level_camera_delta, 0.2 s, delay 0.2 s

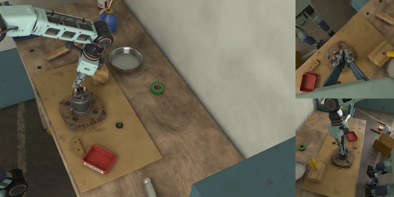R -187 975 895, -35 93 9, 4 -8 100, 3. Camera 1125, 6 76 65, 100 -8 0

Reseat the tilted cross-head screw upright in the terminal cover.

R499498517504499499497
